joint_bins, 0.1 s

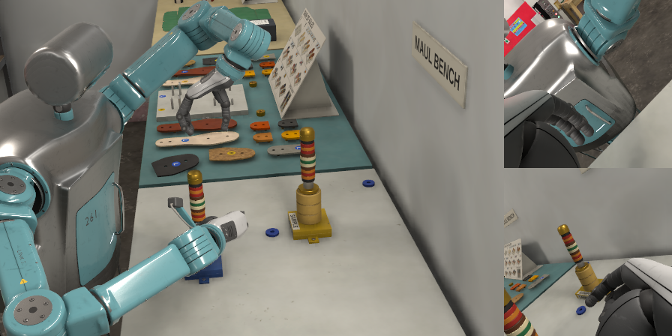R joints 77 55 -66 113 128 -42 21, 445 -58 176, -54 74 -41, 81 59 0, 40, tips 15 9 125, 15 84 125, 6 43 74. L joints 145 33 -109 95 160 -104 -104, 376 151 294, 0 0 -100, 97 22 0, 59, tips 15 -10 124, 21 -84 125, 4 -84 125. Torso joints 192. Base. Camera 844 -1277 902, -23 87 -43, 97 23 -5

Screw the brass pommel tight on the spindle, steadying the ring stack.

done
